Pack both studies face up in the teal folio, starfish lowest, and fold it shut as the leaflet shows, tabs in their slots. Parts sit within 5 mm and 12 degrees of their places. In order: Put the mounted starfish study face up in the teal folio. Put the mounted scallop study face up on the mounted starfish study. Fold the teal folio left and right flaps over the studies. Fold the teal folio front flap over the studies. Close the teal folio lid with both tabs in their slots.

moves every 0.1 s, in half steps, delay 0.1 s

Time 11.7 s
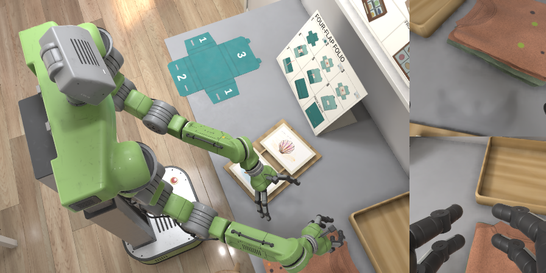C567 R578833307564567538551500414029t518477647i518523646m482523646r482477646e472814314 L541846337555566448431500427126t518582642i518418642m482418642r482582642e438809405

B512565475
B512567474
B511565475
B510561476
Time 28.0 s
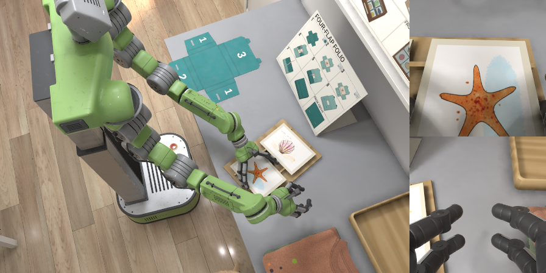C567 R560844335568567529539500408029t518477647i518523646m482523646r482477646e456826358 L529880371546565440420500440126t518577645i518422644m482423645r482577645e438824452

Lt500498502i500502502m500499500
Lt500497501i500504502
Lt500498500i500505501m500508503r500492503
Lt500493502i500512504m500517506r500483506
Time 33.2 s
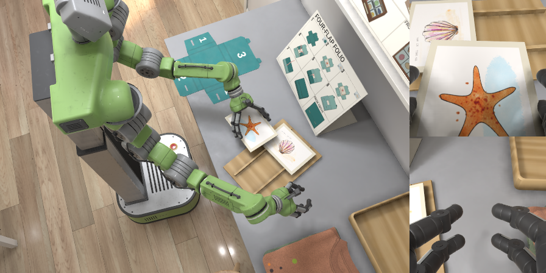C567 R560844335568567529539500408029t518477647i518523646m482523646r482477646e456826358 L524871421540565435415500448122t518569647i518431647m482426645r482574645e423828474

L485498611501506502500m500541505r500458506
L476498608500506500500m500542505r500457506
L462500602500508500500m500543505
L448500599500508500500m500544505r500455505
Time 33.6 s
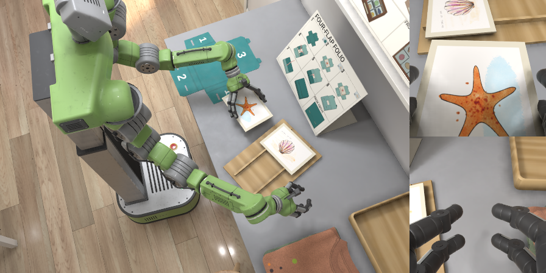C567 R560844335568567529539500408029t518477647i518523646m482523646r482477646e456826358 L521870443537565434413500451122t518569647i518431647m482426645r482574645e421828479

L442500597501506502500m500545505r500454505
L437500597501506502500r500453505
L439498596500508500500m500546505
L439500596500508500500r500452505
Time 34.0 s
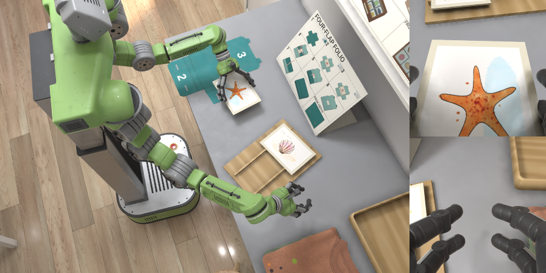C567 R560844335569567529539500408029t518477647i518523646m482523646r482477646e456826358 L510870463534565432411500455122t518569647i518431647m482426645r482574645e415827482

L439502596501508502500m500547505
L438500594501506502500
L438500594501506502500m500548505
L439500596501508502500
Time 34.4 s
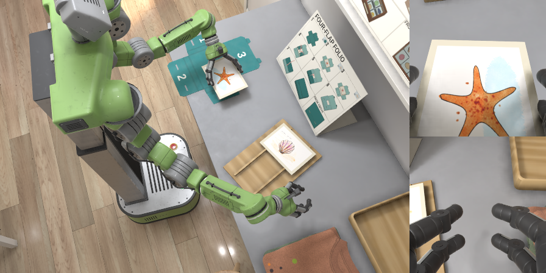C567 R560844335568567529539500408029t518477647i518523646m482523646r482477646e456826358 L498870482531565431409500460122t518569647i518431647m482426645r482574645e413825485

L441502592501508502500
L451512578501506502500
L463524556501504502500
L478538532
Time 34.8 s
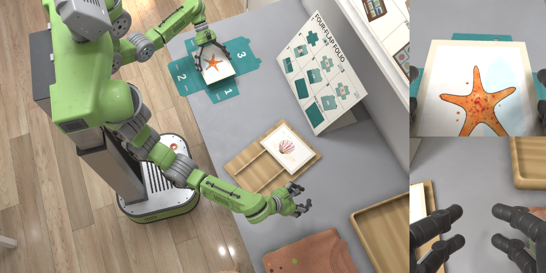C567 R560844335569567529539500408029t518477647i518523646m482523646r482477646e456826358 L486871500528565430407501463122t518569647i518431647m482426645r482574645e414823491

L489546512501502502500
L497542502
L498532501
L498520501
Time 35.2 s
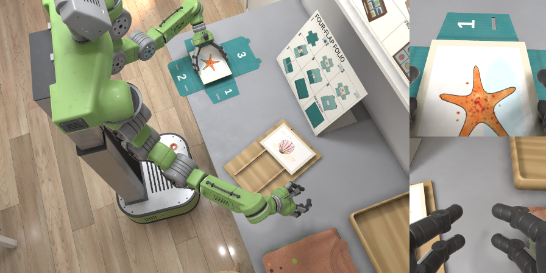C567 R560844335568567529539500408029t518477647i518523646m482523646r482477646e456826358 L483880504526565429406500465122t518569647i518431647m482426645r482574645e415825493

L498512501
hold
L497500499
hold
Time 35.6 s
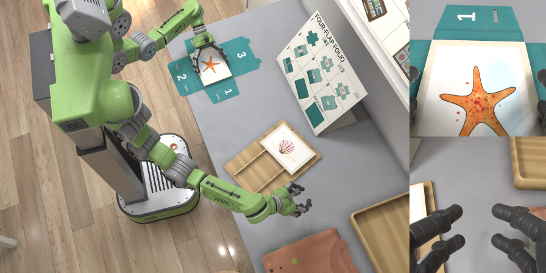C567 R560844335568567529539500408029t518477647i518523646m482523646r482477646e456826358 L484883504527566429406500465122t518569647i518431647m482426645r482574645e415827493

hold
hold
hold
L499500498
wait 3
Lt500507499i500494499m500541508r500458508
Lt500512496i500488496m500534508r500465508
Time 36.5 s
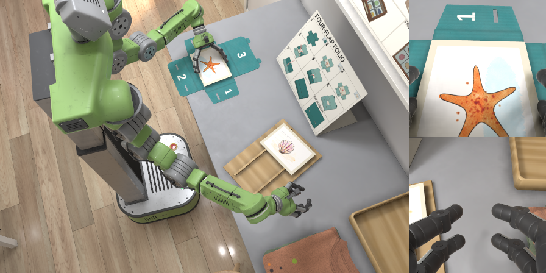C567 R560844335569567529539500408029t518477647i518523646m482523646r482477646e456826358 L484883504527566430406500465122t518569646i518431647m482426645r482574645e415827493

Lt500512495i500488495m500530507r500469507
Li500492496m500529506r500471506
Lm500527506r500473506
Lm500525505r500475505
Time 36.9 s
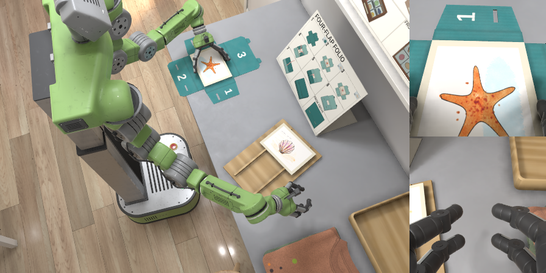C567 R560844335569567529539500408029t518477647i518523646m482523646r482477646e456826358 L484883504527566430406500465126t518582642i518418642m482426646r482574646e415827493

Lm500523506r500477506
Lm500521505r500478505
Lm500520505r500480505
Lm500518505r500482505
Lm500516504r500484504
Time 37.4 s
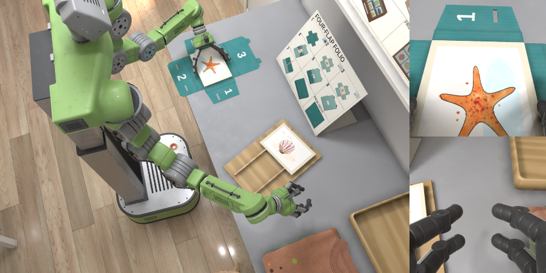C567 R560844335569567529539500408029t518477647i518523646m482523646r482477646e456826358 L484883504527566430406500465126t518583641i518417641m482425645r482574645e415827493

Lm500515504r500486504
Lm500513504r500487504
Lm500511503r500489503
Lm500510503r500490503
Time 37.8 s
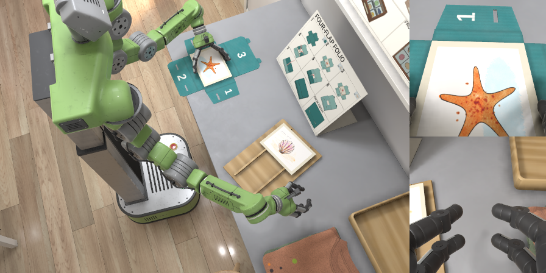C567 R560844335568567529539500408029t518477647i518523646m482523646r482477646e456826358 L484883504526566430406500465126t518583641i518417641m482425645r482575645e415827493

Lm500508503r500492503
Lm500507502r500494502
Lm500505502r500495502
Lm500504502r500496502
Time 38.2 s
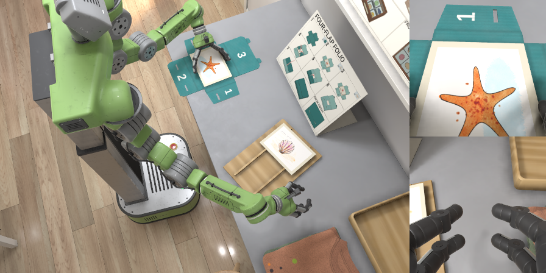C567 R560844335568567529539500408029t518477647i518523646m482523646r482477646e456826358 L484883504526566430406500465126t518583641i518417641m482425644r482576645e415827493

Lm500502501r500498501
Lm500501501r500499501
Lm500499500r500499500
Lm500499500r500501500
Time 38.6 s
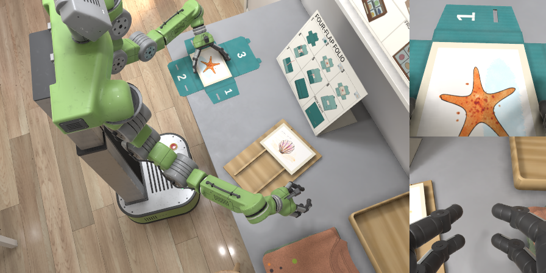C567 R560844335568567529539500408029t518477647i518523646m482523646r482477646e456826358 L484883504527566430406500465126t518583641i518417641m482424644r482577645e415827493

Lm500496498r500504498
Lm500495497r500506497
Lm500495497r500505497
hold
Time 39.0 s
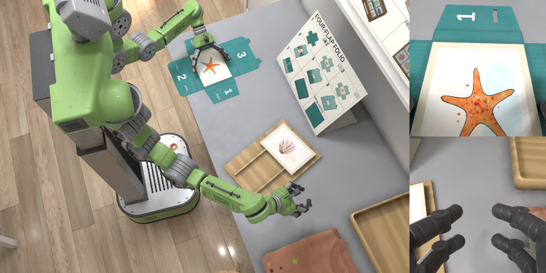C567 R560844335568567529539500408029t518477647i518523646m482523646r482477646e456826358 L484883504526566430406500465126t518583641i518417641m482420643r482580643e415827493

Lr500502499
Lm500499500
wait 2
L498490501
L498476501
L498456501
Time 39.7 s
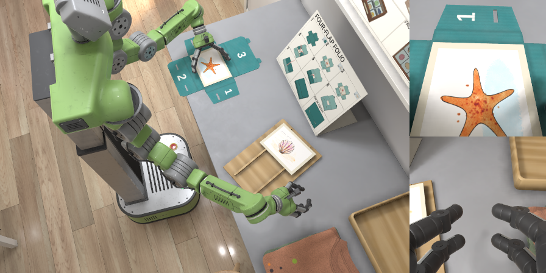C567 R560844335568567529539500408029t518477647i518523646m482523646r482477646e456826358 L484882504526566430406500465126t518583641i518417641m482417641r482583641e415826493

L499444498
L506440487
L516446473497498499500
L532460455497496499500
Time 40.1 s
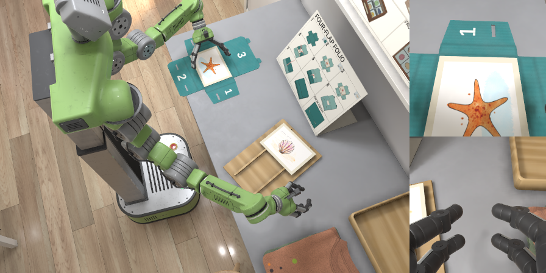C567 R560844335569567528539500408029t518477647i518523646m482523646r482477646e456826358 L484872503527566430407500464126t518583641i518417641m482417641r482583641e414822492

L544476437497496499500
L553488421499494498500
L559494412499492498500
L562498408499492498500
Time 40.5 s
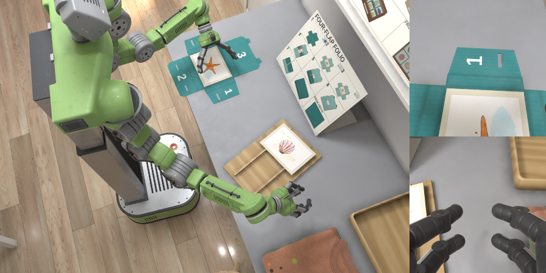C567 R560844335568567528539500408029t518477647i518523646m482523646r482477646e456826358 L493866491529566430408500462126t518583641i518417641m482417641r482583641e414821488

L563498407498492497500
L564496409498492497500
L564498409498492497500
L564498409498492497500
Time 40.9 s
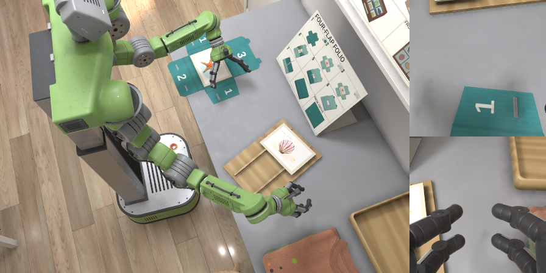C567 R560844335568567528539500408029t518477647i518523646m482523646r482477646e456826358 L506866472533565431410500457126t518583641i518417641m482417641r482583641e415824484

L564498409498490497500
L564498409499490498500
L563496407499490498500
L563496407499492498500
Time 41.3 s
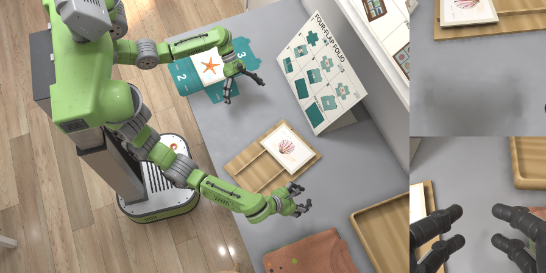C567 R560844335568567528539500408029t518477647i518523646m482523646r482477646e456826358 L520866453537564433412500452126t518583641i518417641m482417641r482583641e421825481

L564498409498492497500
L564498409498492497500
L564498409499490498500
L564496409499490498500
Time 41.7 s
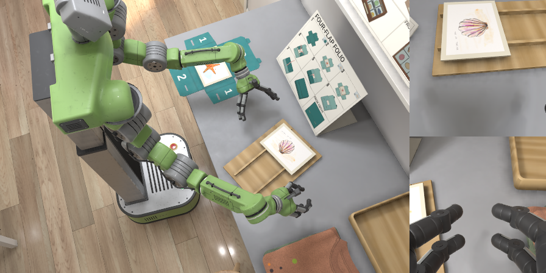C567 R560844335568567528539500408029t518477647i518523646m482523646r482477646e456826358 L534866434540563434415500448126t518583641i518417641m482417641r482583641e431824477

L564496409498490497500
L564496409498492497500
L563496410501492497500
L561496411501492497500
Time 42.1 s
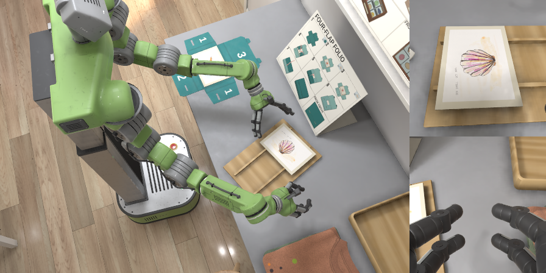C567 R560844335569567528539500408029t518477647i518523646m482523646r482477646e456826358 L547865415544562435418499443126t518583641i518417641m482417641r482583641e444820470

L557496419499492498500
L542496441499494498500
L526496463499494498500
R497496502 L512498485
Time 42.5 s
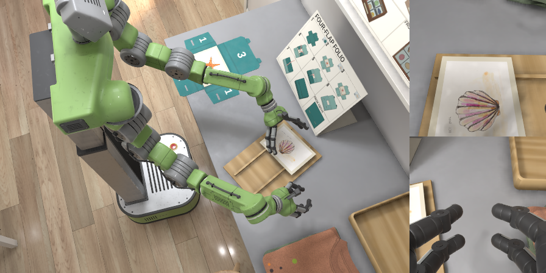C567 R560844335568567528539500408029t518477647i518523646m482523646r482477646e456826358 L559865398547562437420499439126t518583641i518417641m482417641r482583641e456814461

L502496496
hold
hold
hold
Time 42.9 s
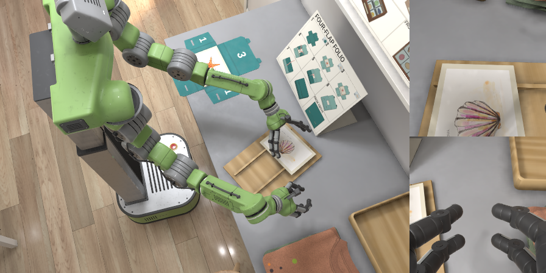C567 R560844335569567529539500408029t518477647i518523646m482523646r482477646e456826358 L561865396549561438422500438126t518583641i518417641m482417641r482583641e458813459

hold
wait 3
L497504502t500499501i500501501m500502501r500499501
L497514502t500495502i500507503m500508503r500493503
L497528502t500498501i500502501m500502501r500498501
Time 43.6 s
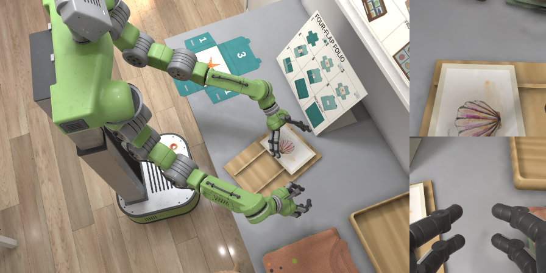C567 R560844335569567529539500408029t518477647i518523646m482523646r482477646e456826358 L561865396549561438422500438126t518583642i518417641m482417642r482583641e458813459

L497540502t500497501i500505502m500505502r500495502
L498542501t500493503i500511504m500511504r500490504
L497540502t500501500i500498500m500498500r500501500
L497532502
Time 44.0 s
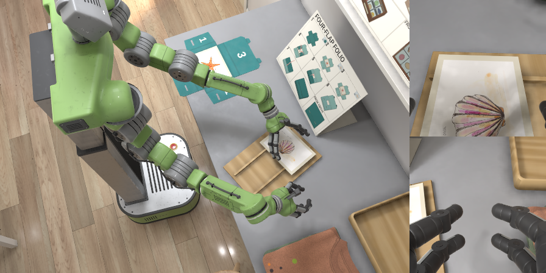C567 R560844335568567529539500408029t518477647i518523646m482523646r482477646e456826358 L561873396549561438422499438126t518577644i518425645m482425645r482576644e459814459

L497528502m500493497
L498518501
L497512502
hold
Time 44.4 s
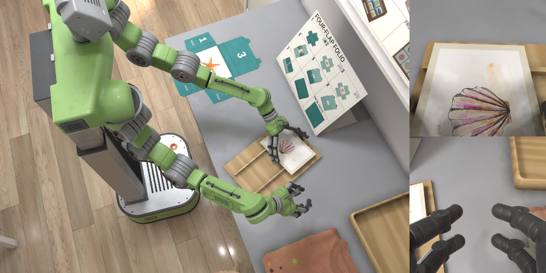C567 R560844335569567529539500408029t518477647i518523646m482523646r482477646e456826358 L561879396549561438422500438126t518580643i518420644m482420643r482580643e461815458

L497500502
hold
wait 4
L496496501
hold
